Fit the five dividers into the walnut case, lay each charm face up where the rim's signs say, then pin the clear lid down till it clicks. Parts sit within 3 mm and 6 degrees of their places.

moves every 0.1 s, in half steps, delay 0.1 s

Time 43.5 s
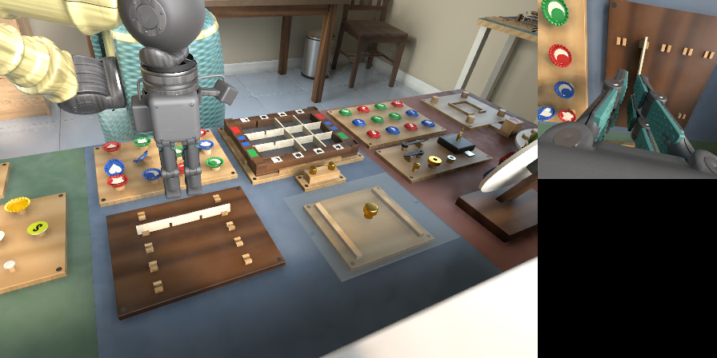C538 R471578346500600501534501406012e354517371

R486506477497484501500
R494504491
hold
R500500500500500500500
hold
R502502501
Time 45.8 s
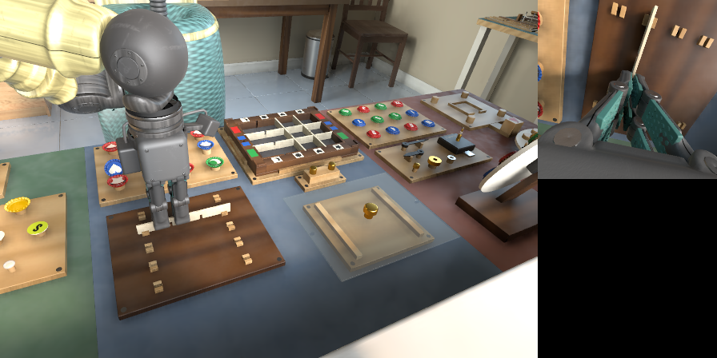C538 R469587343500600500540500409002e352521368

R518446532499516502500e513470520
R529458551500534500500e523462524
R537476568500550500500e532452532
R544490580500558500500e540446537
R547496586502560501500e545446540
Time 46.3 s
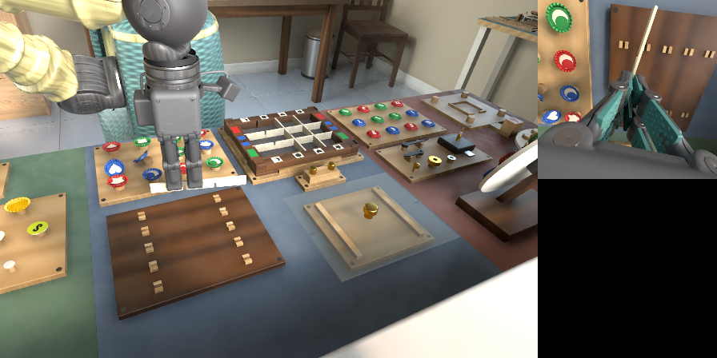C538 R476577355500600500512500401002e359509376

R546500588502560501500e548444544
R547500586500560500500e550444548
R546498588501560498500e551446554
R546500588503560499500e554446560
R547500586502560501500e557448564
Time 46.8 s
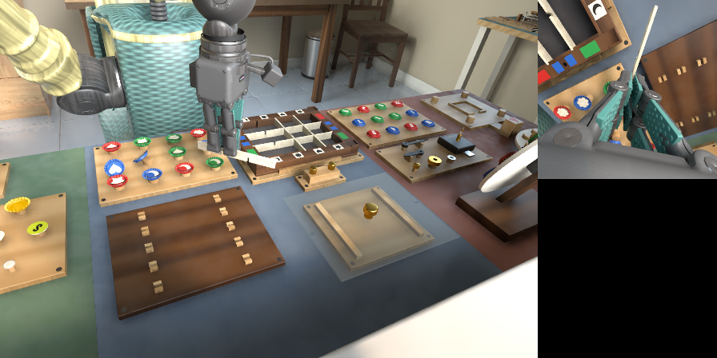C538 R489577379499600500457500410002e374494390

R547498586500560500500e557448567
R549498587501560498500
R547500584501558498500
R540506572502552501500
R531510560502544501500
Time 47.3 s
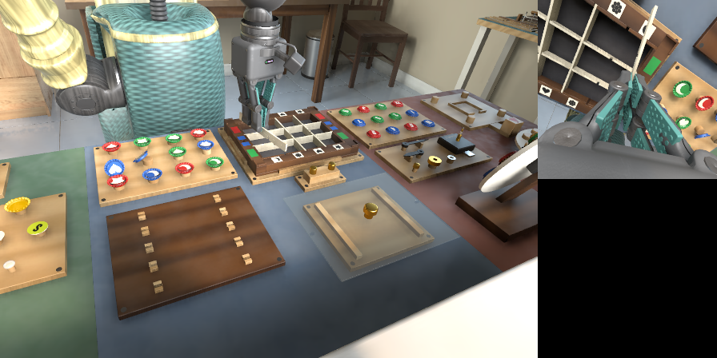C538 R501577402499600501416499446002e390481411

R518516535501526498500e525490528
R508520514
R501514503
R502504501
hold
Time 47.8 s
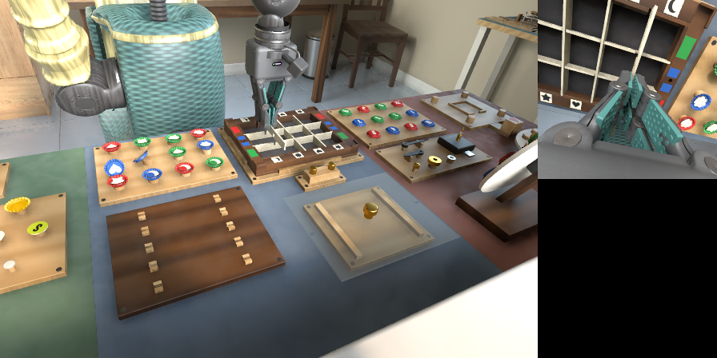C538 R505581409499600501408500460002e394479414

hold
R500506500502498501500
R500510500503498499500
R501510498
R500506500
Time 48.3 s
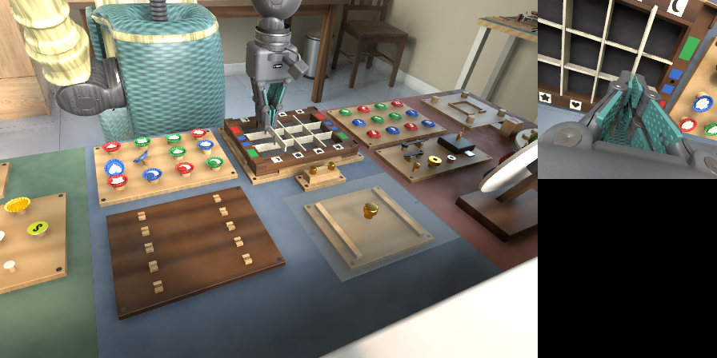C538 R505582408500600503409501459002e394480413

R500506500
R500504500500502500500
R498502499
R498502499502502501500
R499504497
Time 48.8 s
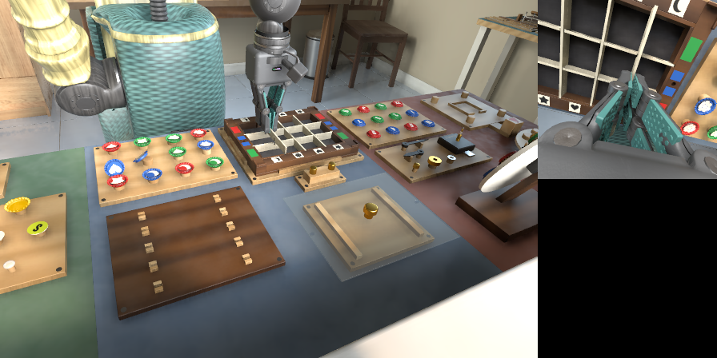C538 R505583408500600502409501460002e394480413

R502504497498498499500
hold
R500502500
R503502499497500501500
R503502499497502501500
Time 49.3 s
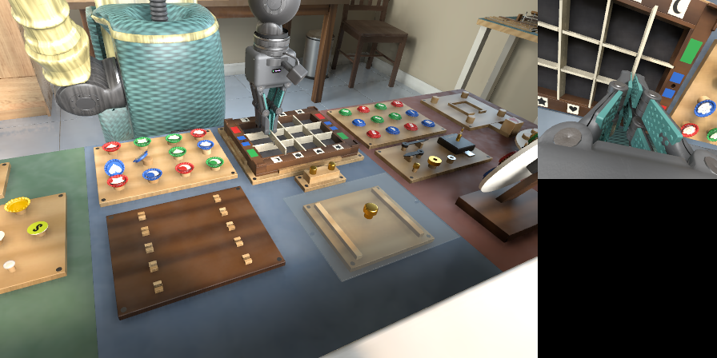C538 R505584408500600502409501459002e394480413

R504500500
R504500500499502497500
R502502501
R500504500498500499500
R500504500498498499500
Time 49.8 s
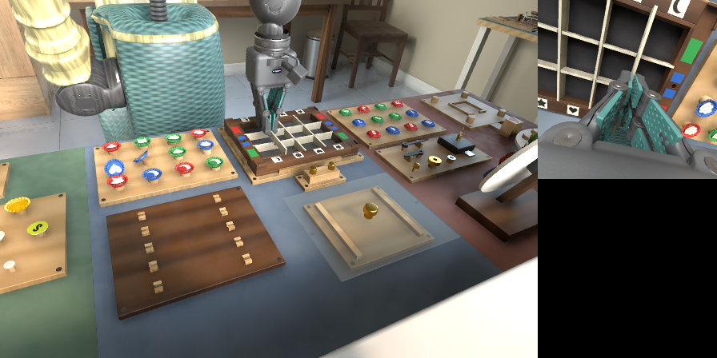C538 R505584408501600501408501460002e395479414

R500502500
hold
hold
R499502502
R497506501
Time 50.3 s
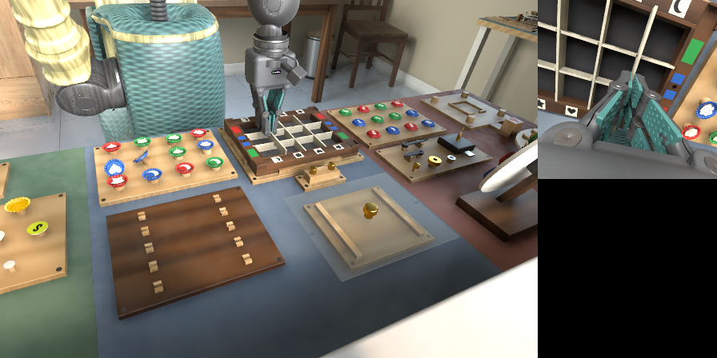C538 R505585408501600500409501459002e394479414

R500506500
R504504500
R502502501
R497504501
R497508501500500500500
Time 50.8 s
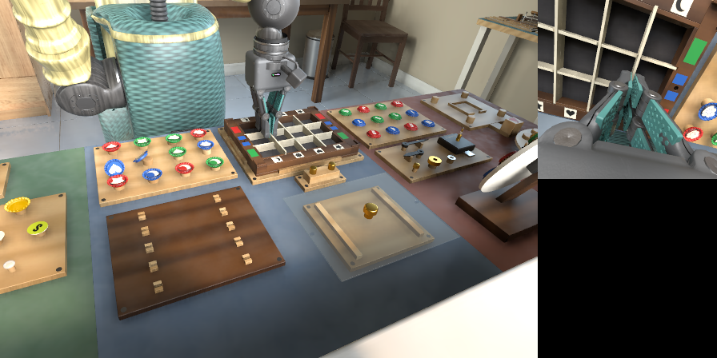C538 R505586408501600500409501459002e395479414

R500510500
hold
hold
hold
R502500501500500500510
R502500501500500500506
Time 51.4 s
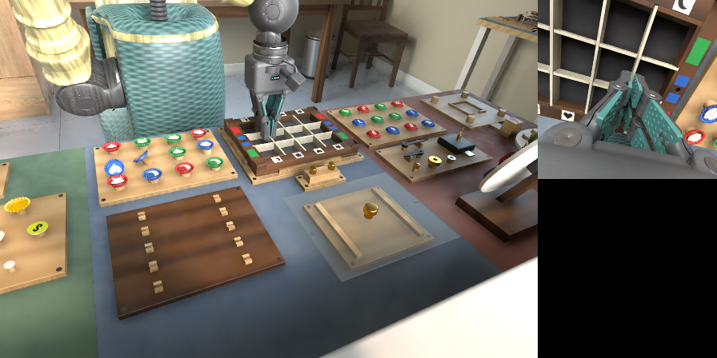C538 R505587408501600500409501459002e396479414

R500500500
hold
hold
hold
R500484500
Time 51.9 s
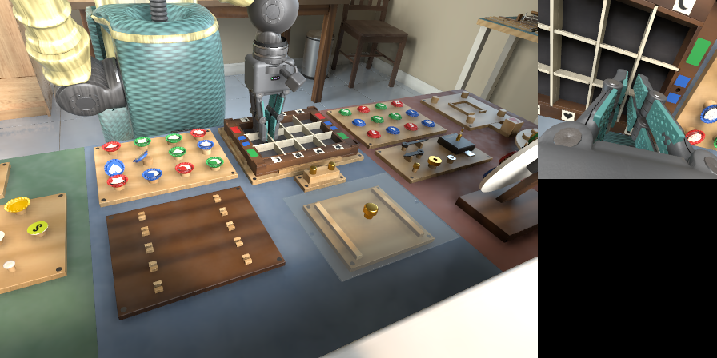C538 R505588408501600500409501459012e396479414

R500470500500500500531e487498501
R493468500e479500499
R481476500e468508480
R454484497e444514465
R429492496e421522453
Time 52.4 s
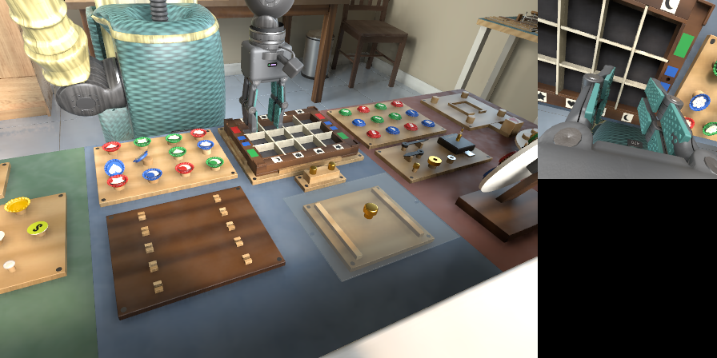C538 R500581408501600500409501459043e387481411

R409496497e403528455
R401498497501500503500e393534456
R402498498e395540457
R414498498e408534473
R439498499e434524485
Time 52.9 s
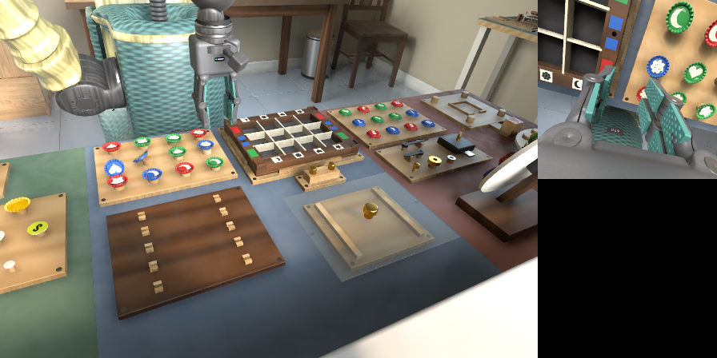C538 R475580407501600500409501459043e360489400

R462498500e462518485
R485500498e484512488
R496500500
hold
hold
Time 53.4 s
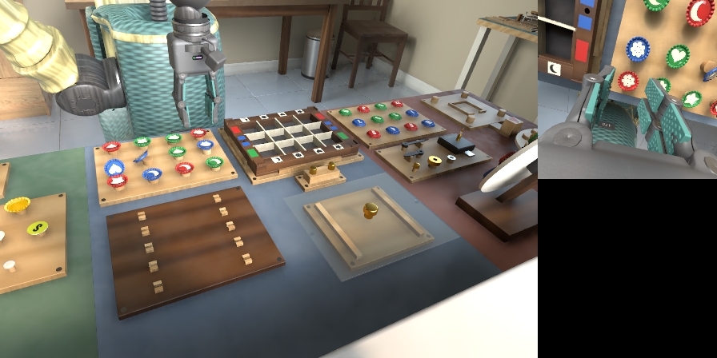C538 R470580407500600500409500459043e354492398

R500510500
R500520500
R500526500
R500530500
R500526500
